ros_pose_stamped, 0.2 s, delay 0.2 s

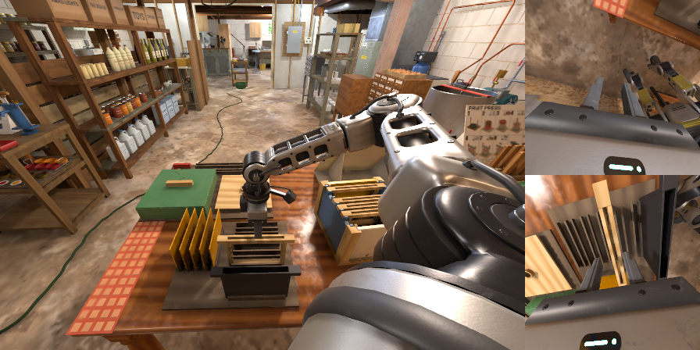R 369 -320 195, 0 -1 -100, -72 70 -1, 38. L 410 191 328, 0 0 -100, -63 -77 0, 34. Base. Head -46 36. Camera 101 -63 645, 57 -58 -58, -72 -70 0
right_pose: {position: {x: 0.3686, y: -0.3197, z: 0.1946}, orientation: {x: 0.388, y: -0.922, z: 0.004, w: 0.002}}
right_gripper: {position: 0.0379}
left_pose: {position: {x: 0.4100, y: 0.1907, z: 0.3284}, orientation: {x: 0.942, y: -0.337, z: 0.001, w: 0.001}}
left_gripper: {position: 0.0337}
base: {forward: 0.0000, left: 0.0000, turn_left: 0.000}
head: {pan: -0.800, tilt: 0.620}

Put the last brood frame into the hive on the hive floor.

right_pose: {position: {x: 0.3798, y: -0.3000, z: 0.1876}, orientation: {x: 0.388, y: -0.922, z: 0.003, w: 0.000}}
left_pose: {position: {x: 0.4099, y: 0.1905, z: 0.3289}, orientation: {x: 0.942, y: -0.337, z: 0.001, w: 0.001}}
